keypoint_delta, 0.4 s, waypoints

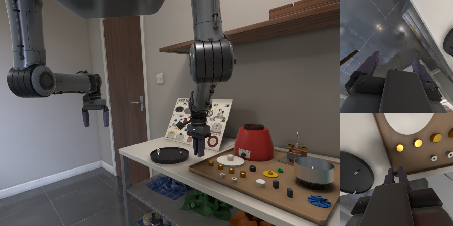R 111 294 817, 0 100 0, 60 0 -80, 17. L -367 176 958, 0 100 0, 98 0 -20, 94. Base. Camera 365, -1 14 99, 100 5 0

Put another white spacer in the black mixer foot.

R454484568525500503476500498 L500500500 B500500500
